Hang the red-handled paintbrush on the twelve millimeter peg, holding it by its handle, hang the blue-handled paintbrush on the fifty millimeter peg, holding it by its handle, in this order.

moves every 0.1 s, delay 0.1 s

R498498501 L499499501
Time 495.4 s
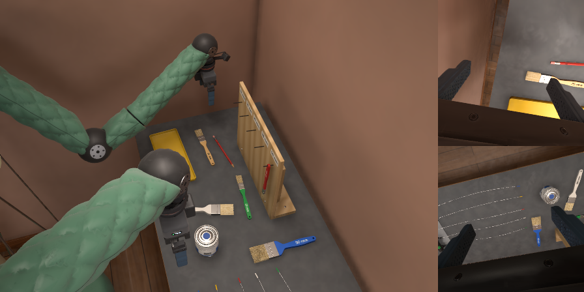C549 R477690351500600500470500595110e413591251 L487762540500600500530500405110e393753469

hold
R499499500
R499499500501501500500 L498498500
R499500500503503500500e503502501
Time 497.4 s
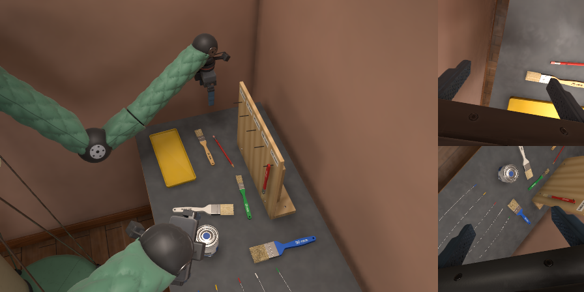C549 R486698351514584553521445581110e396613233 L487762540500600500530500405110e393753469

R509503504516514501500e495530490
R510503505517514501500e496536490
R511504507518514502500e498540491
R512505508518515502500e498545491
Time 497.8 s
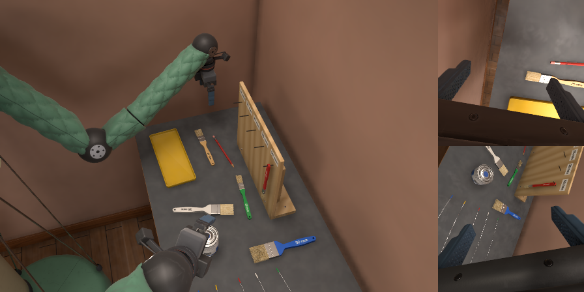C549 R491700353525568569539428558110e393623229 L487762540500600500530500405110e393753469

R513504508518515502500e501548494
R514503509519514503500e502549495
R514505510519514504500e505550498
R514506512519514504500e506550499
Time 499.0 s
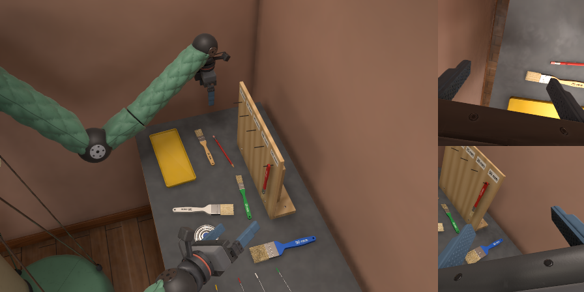C549 R512711371564515576564435459110e402670233 L487762540500600500530500405110e393753469

R511509525515511507500e525531519
R510510526514510507500e526530521
R509509526514509506500e527527523
R507510527513509507500e528523524
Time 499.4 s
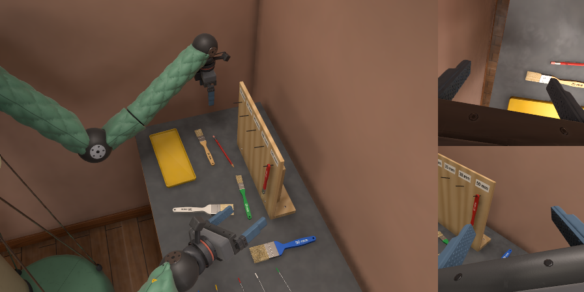C549 R518716382573506568562454437110e412681241 L487762540500600500530500405110e393753469

R506509528512509507500e529520525
R505509527511508506500e529517525
R503510528510508506500e529515526
R502508527508507506500e529511527
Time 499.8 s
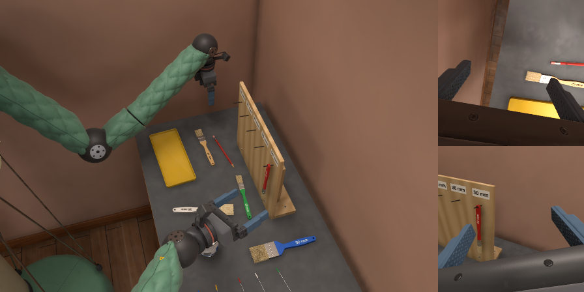C549 R520721394581503559557472423110e424687251 L487762540500600500530500405110e393753469

R501507526508507505500e529508527
R501508526507507505500e529507527
R500507525506506505500e528504527
R499506523506505504500e526501526
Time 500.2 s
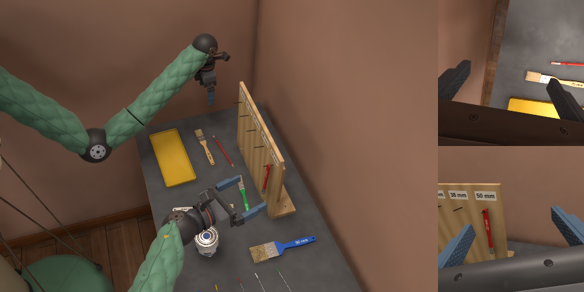C549 R521725406586504551551485415110e435689262 L487762540500600500530500405110e393753469

R498505521505505504500e525500527
R497504520504506503500e524499526
R497504518503505503500e523497525
R498503517503505502500e522496524
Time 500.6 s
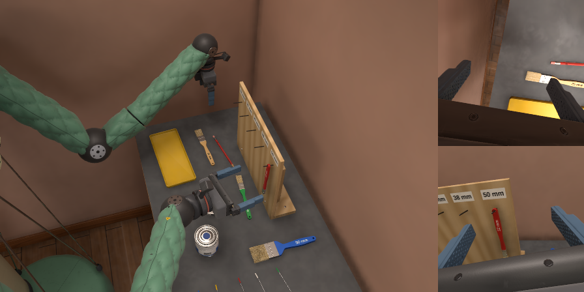C549 R521728414590505544544494411110e445688272 L487762540500600500530500405110e393753469

R498503515502505502500e521495524
R497502514502504502500e519494522
R497501511502504501500e517494520
R496500510501504500500e516494520
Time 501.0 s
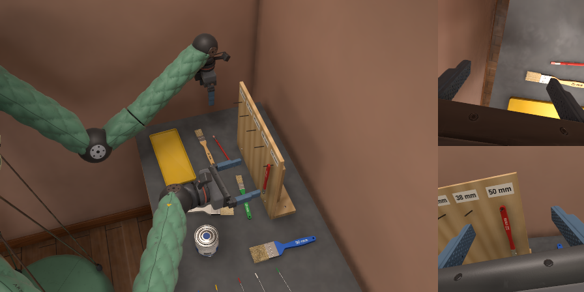C549 R520730420592506538538498408110e453685281 L487762540500600500530500405110e393753469

R497500509501504500500e515493519
R497499508501503501500e513494518
R498499507501503501500e512494516
R498499506500502500500e511494515
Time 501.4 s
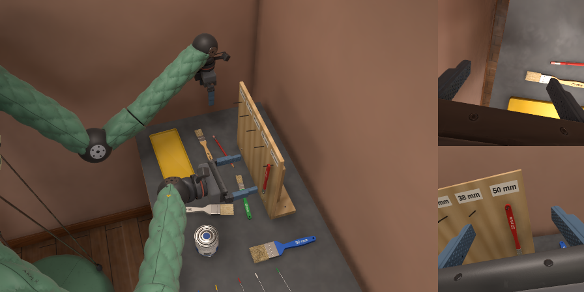C549 R520730423594506534534500406110e458682287 L487762540500600500530500405110e393753469

R498499505500502499500e509496513
R498499503500502500500e507497511
R498499503500502500500e507497511
Re506497509
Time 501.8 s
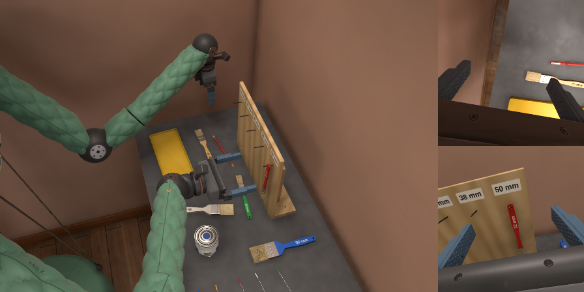C549 R520730425595505531531500405110e460680291 L487762540500600500530500405110e393753469

R498498502
hold
hold
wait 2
R498498501
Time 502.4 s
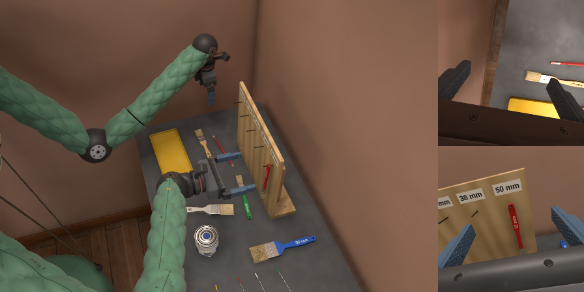C549 R519730425595505531531500405110e461679292 L487762540500600500530500405110e393753469

R497497502
hold
hold
R500500501500500500460
R508509503500501500460
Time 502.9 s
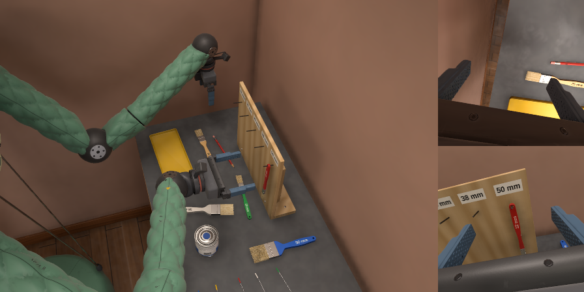C549 R519730425595505531531500405110e461679292 L487762540500600500530500405110e393753469

R517518506500501500460
R524522509500500500460
R528520510500500500470e508509522
R525513508e508505520
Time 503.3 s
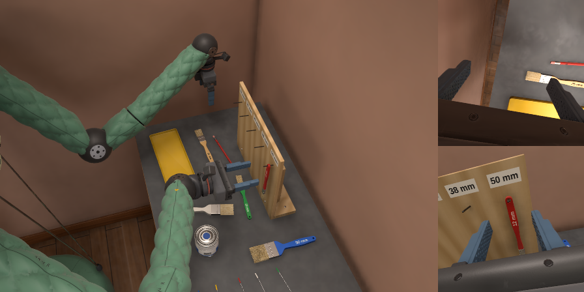C549 R528738428595505530530500405038e463683298 L487762540500600500530500405110e393753469

R518504506
R511500504
R505498503
R502498501
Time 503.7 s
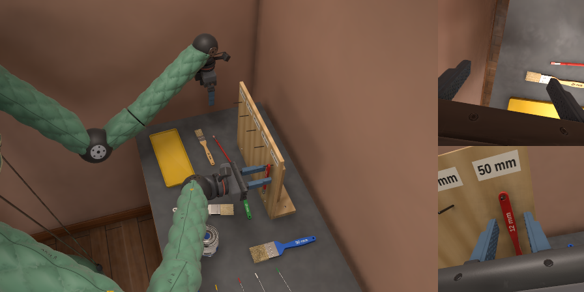C549 R536741430595505530530500405037e464683301 L487762540500600500530500405110e393753469

R500498501
hold
R498498501500500500463
hold
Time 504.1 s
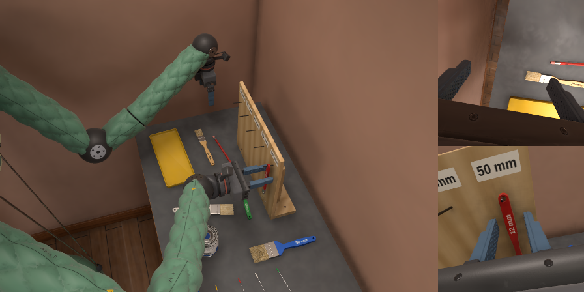C549 R536741430595506530530500405037e465683302 L487762540500600500530500405110e393753469

hold
hold
hold
R499498501
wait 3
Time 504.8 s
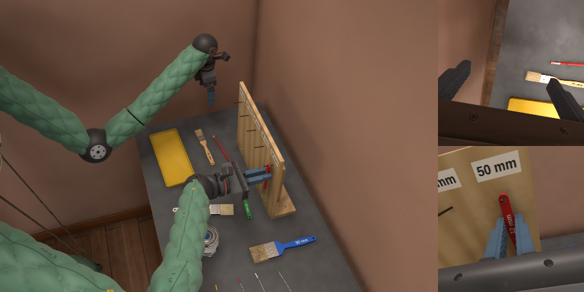C549 R536741430595506530530500405013e464683301 L487762540500600500530500405110e393753469

R494497500
R490496498
R486496497
R483496497
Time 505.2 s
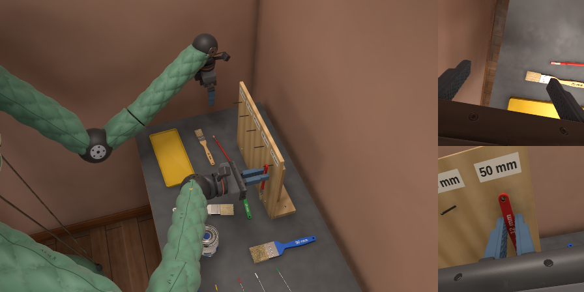C549 R533740429595506530530500405013e464683300 L487762540500600500530500405110e393753469

R479496500e500502502
R475496507e502503507
R471496525e507509521
R470498541e511515536
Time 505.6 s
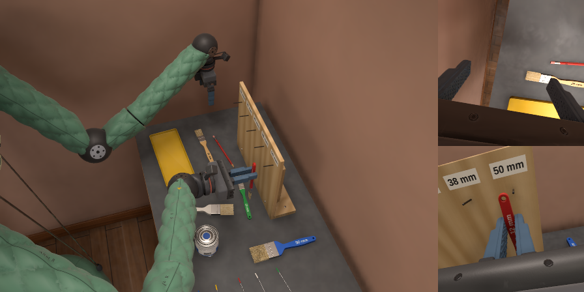C549 R522739434595506530530500405013e464685302 L486762540500600500530500405110e393753469

R473499551e513517547
R477499557e513516553
R482499558e511515555
R483498560501500501500e508517558
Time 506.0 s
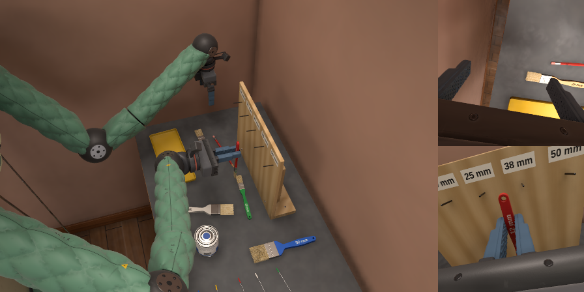C549 R513740457595506530530500405013e469691324 L487762541500600500530500405110e393753469

R485498559e506515558
R487499558e504513558
R492499547e501510548
R494499536e500507537
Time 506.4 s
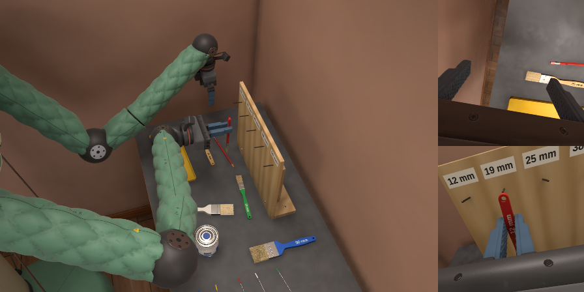C549 R508740481595506529529501404013e471697346 L487762540500600500530500405110e393753469

R496499523
R498498513
R498498505
hold
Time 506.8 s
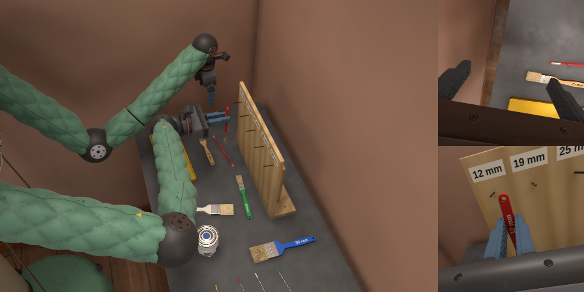C549 R507740489595506530530501404013e471698353 L487762541500600500530500405110e393753469

hold
hold
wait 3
R500498499
hold
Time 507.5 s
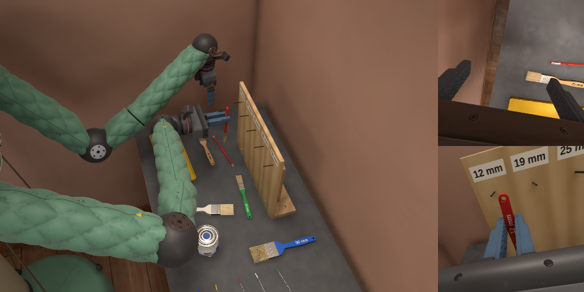C549 R507740488595506530530501405013e471698353 L487762541500600500530500405110e393753469

R499499500
hold
hold
R498498506
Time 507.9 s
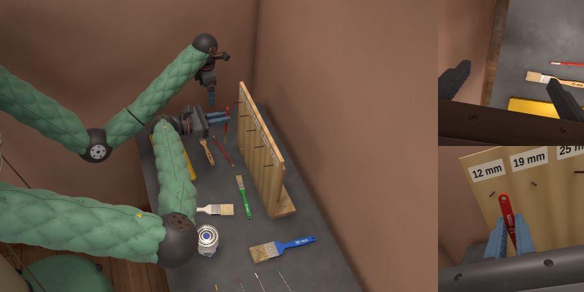C549 R507740488595506530530501405013e471698353 L487762541500600500530500405110e393753469

R498498512
R501498514
R505499513
R508499508
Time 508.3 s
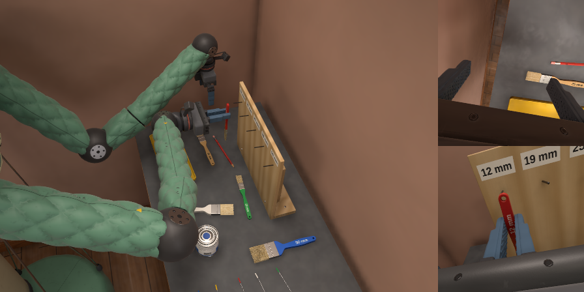C549 R508740494595506530530501404013e470698358 L487762541500600500530500405110e393753469

R507499504
R508499502
R508499502
R509499503
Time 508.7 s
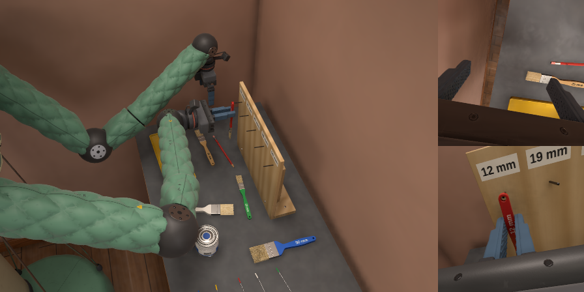C549 R512740495595506530530501404013e470698359 L487762541500600500530500405110e393753469

R510500503e500498508
R508500502
R504500502
R501500500
